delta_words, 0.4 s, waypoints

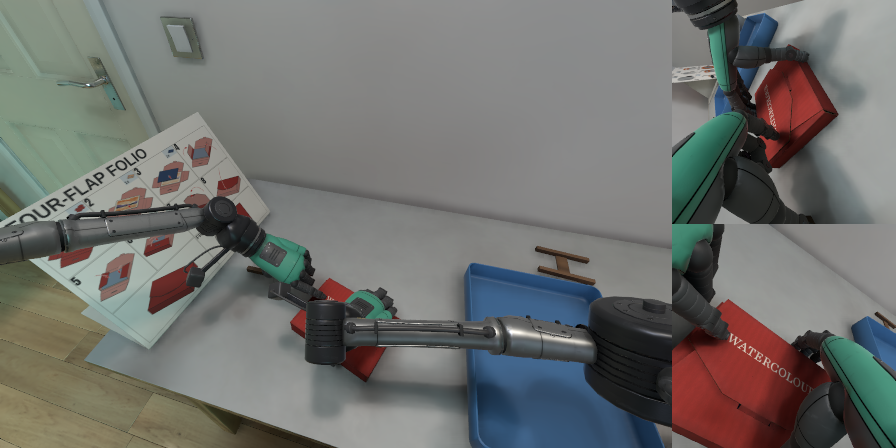R 34 540 267, 1 100 1, 58 -2 81, 96, tips 15 -24 116, 21 118 117, 4 118 117, -13 119 114, -28 111 97. L -81 524 357, 24 94 25, -85 8 52, 68, tips 15 9 124, 13 -104 124, 6 -43 74, -10 -40 66, -19 -34 61. Base. Head 4 38. Camera 1318, -1 70 72, 100 1 0

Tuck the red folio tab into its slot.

R left 1 up 1 near 2 tipaway 0t500512505i500490505m500495503r500498501l500498501 L left 1 up 1 near 2 tipaway 0 close 1t500500500i500501500m500500500r500500499l500500500 B500500500
